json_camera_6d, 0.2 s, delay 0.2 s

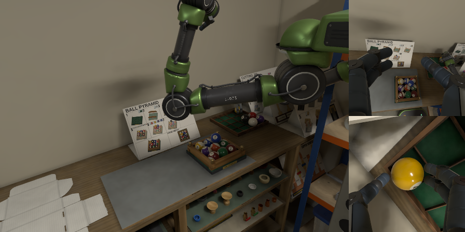R 477 -56 1653, 26 71 66, -3 69 -73, 58, tips 0 -38 145, 12 36 147, -12 36 147. L 78 -336 859, -23 15 96, 91 -33 26, 47, tips 0 33 145, 12 -32 147, -12 -32 146. Base. Camera 741, -8 -90 -43
{"right": {"position": [0.477, -0.056, 1.653], "rotation": [0.966, -0.163, -0.201, -0.035, 0.687, -0.726], "gripper": 0.058, "thumb": [0.000, -0.038, 0.145], "index": [0.012, 0.036, 0.147], "middle": [-0.012, 0.036, 0.147]}, "left": {"position": [0.078, -0.336, 0.859], "rotation": [-0.353, -0.933, 0.063, 0.908, -0.326, 0.264], "gripper": 0.047, "thumb": [0.000, 0.033, 0.145], "index": [0.012, -0.032, 0.147], "middle": [-0.012, -0.032, 0.146]}, "base": [0.000, 0.000, 0.000]}

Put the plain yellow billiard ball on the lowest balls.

{"right": {"position": [0.476, -0.056, 1.653], "rotation": [0.969, -0.161, -0.190, -0.029, 0.684, -0.729], "gripper": 0.035, "thumb": [0.000, -0.030, 0.146], "index": [0.012, 0.031, 0.147], "middle": [-0.012, 0.031, 0.147]}, "left": {"position": [0.078, -0.335, 0.859], "rotation": [-0.353, -0.934, 0.064, 0.908, -0.325, 0.265], "gripper": 0.048, "thumb": [0.000, 0.033, 0.145], "index": [0.012, -0.032, 0.147], "middle": [-0.012, -0.033, 0.146]}, "base": [0.000, 0.000, 0.000]}
